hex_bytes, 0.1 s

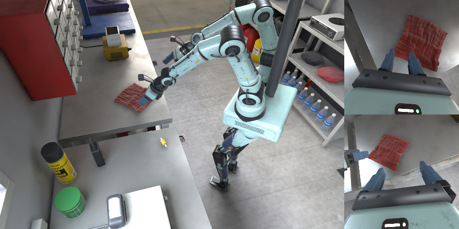R -32 698 1034, -73 68 -6, -8 0 100, 94. L -147 766 847, -59 78 20, 31 -2 95, 38. Camera 844, 0 72 70, 100 0 0

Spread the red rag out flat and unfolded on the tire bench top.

8008008008008008000007F483186586A7D2788975
